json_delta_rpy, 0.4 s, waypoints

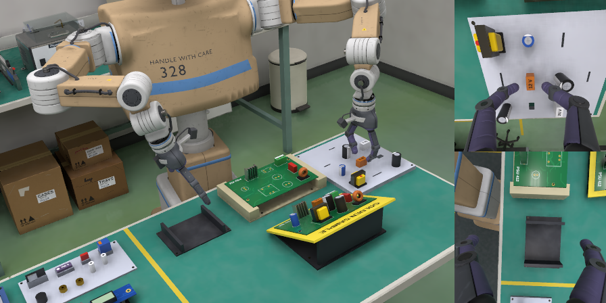R 393 -138 113, -8 33 -94, 98 19 -2, 126, tips 0 -91 135, 0 90 136. L 394 376 53, 0 0 -100, -98 -18 0, 38, tips 0 28 146, 0 -27 147. Base. Camera 1539 -429 898, -81 28 -51, 38 92 -8

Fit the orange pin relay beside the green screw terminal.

{"right": {"position": {"x": 0.0, "y": 0.0, "z": -0.1}, "thumb": {"thumb_x": 0.0, "thumb_y": 0.0, "thumb_z": -0.6}, "index": {"index_x": 0.0, "index_y": 0.7, "index_z": -0.5}}, "left": {"position": {"x": -0.3, "y": 0.0, "z": -6.7}, "rotation": {"roll": -0.1, "pitch": 0.1, "yaw": 0.1}, "grip": 0.22, "thumb": {"thumb_x": 0.0, "thumb_y": -5.9, "thumb_z": 0.0}, "index": {"index_x": 0.0, "index_y": 5.0, "index_z": 0.0}}, "base": {"forward": 0.1, "left": -0.1, "turn_left": 0.0}}
